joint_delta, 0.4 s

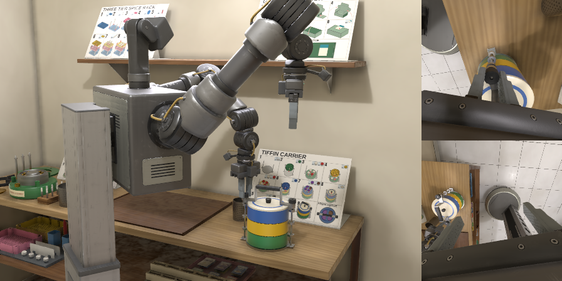R joints 151 35 -121 118 -75 46 -154, 413 -263 515, 0 0 -100, -64 -77 0, 110. L joints 105 10 -127 102 -54 8 -80, 500 116 183, 0 0 -100, 98 18 0, 24. Torso joints 813. Camera -431 -1314 715, 47 86 -19, 88 -48 0

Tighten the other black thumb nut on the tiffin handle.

L502500500501500502496511
